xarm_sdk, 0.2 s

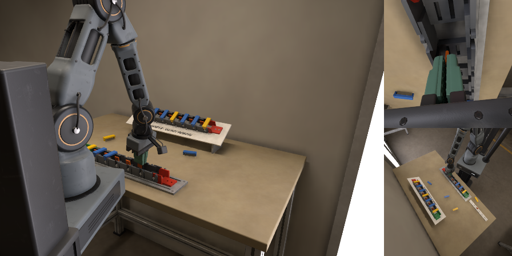R 335 -100 61, 16 13 -98, -93 36 -10, 3. Base. Camera -518 -398 489, 94 13 -33, 15 -99 3
arm.set_servo_cartesian([335.2, -100.0, 61.0, -174.2, 10.4, -110.2])
arm.set_gripper_position(26)
base.move(0.0, 0.0, 0.0)

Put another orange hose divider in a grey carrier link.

arm.set_servo_cartesian([335.3, -99.9, 60.0, -174.2, 10.4, -110.2])
arm.set_gripper_position(0)
base.move(-0.1, 0.0, 0.0)
